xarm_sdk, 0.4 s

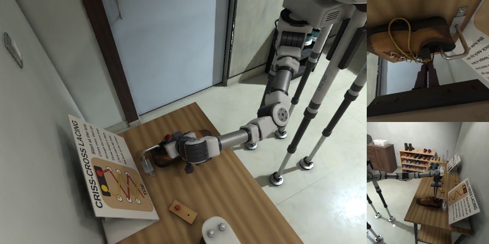R 849 149 940, 12 -74 -66, 99 16 1, 6. Camera 981 686 1734, -20 -59 -78, -92 39 -6
arm.set_servo_cartesian([848.6, 148.7, 939.6, 179.0, 48.6, 98.2])
arm.set_gripper_position(44)

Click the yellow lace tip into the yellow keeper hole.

arm.set_servo_cartesian([849.2, 146.5, 926.3, 179.5, 48.0, 98.6])
arm.set_gripper_position(0)
